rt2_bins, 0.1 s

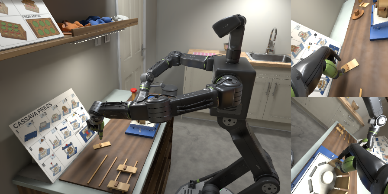R 464 49 112, 4 8 -100, 1 100 8, 0, tips 16 37 124, 17 55 125, 6 45 62, -10 43 56, -22 42 51. L 631 269 85, 0 0 -100, -64 77 0, 18, tips 15 -24 124, 15 -70 125, 7 -44 74, -10 -40 66, -21 -39 60. Base. Camera 161 1078 699, 25 -88 -40, -96 -27 0

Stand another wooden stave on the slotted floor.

0 128 128 128 128 128 128 255 128 128 128 128 128 128 128 128 128 128 128 128 128 128 128 128 128 124 128 128 128 209 128 128 128 128 128 128 128 128 128 128 128 128 128 128 128 128 128 128
